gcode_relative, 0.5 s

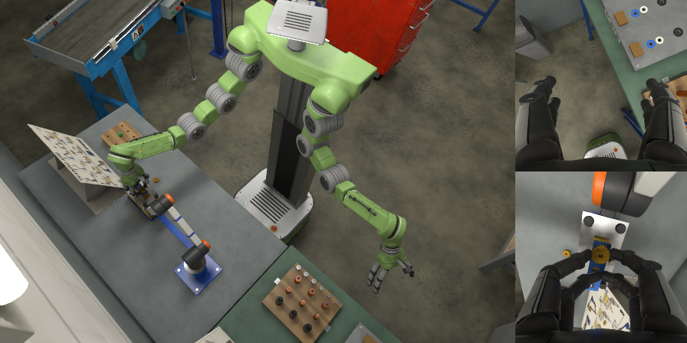R 656 -261 188, 0 0 -100, 97 25 0, 21, tips 18 -18 146, 18 18 146, -18 6 142, -18 -6 142. L 269 719 261, 17 47 -87, 91 -42 -5, 126, tips 18 74 147, 18 -74 147, -18 -74 147, -18 74 147. Base. Camera 845 541 1505, -39 -32 -86, -68 73 4

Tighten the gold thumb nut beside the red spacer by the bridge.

T1 G91 G1 X-15.1 Y4.6 Z0.2 A-0.1 B0.1 C-53.0 S5.6
